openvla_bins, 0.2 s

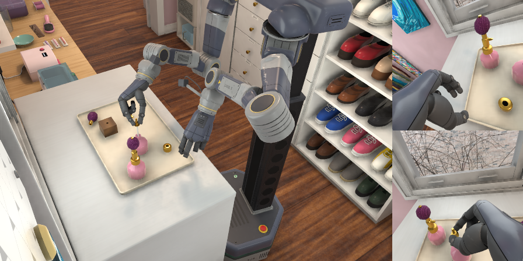R -194 -30 1158, 20 98 2, -94 20 -26, 1, tips 16 34 124, 16 56 126, 6 44 67, -10 42 59, -22 41 54. L -27 53 1163, -20 66 72, 36 -64 68, 35, tips 15 -22 125, 24 -72 126, 6 -72 125, -10 -40 66, -21 -39 60. Base. Camera 936, 3 -71 -70

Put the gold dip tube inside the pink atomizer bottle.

128 137 137 128 128 128 0 128 128 128 128 128 128 128 128 128 128 128 128 128 128 128 128 128 128 128 128 128 93 128 128 128 128 128 128 128 128 128 128 128 128 128 128 128 128 128 128
